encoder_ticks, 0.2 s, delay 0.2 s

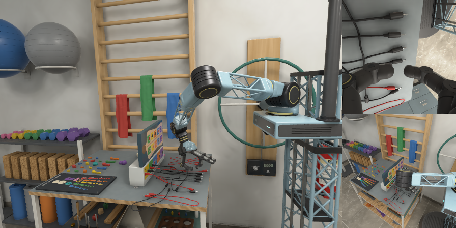R joints -35 78 -57 112 -105 -74 -53, 535 -31 867, -34 22 -91, -90 19 38, 16, tips 0 -21 158, 30 124 157, 0 18 160, -30 125 157. Torso joints 666. Camera 542 1211 1394, 10 -98 -15, -99 -10 -4
1645,2934,1404,3327,849,1209,1443,16,0,-21,158,30,124,157,0,18,160,-30,125,157,666

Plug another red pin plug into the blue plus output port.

1708,2943,1389,3309,787,1281,1094,15,0,-21,158,30,124,157,0,19,160,-30,125,157,665
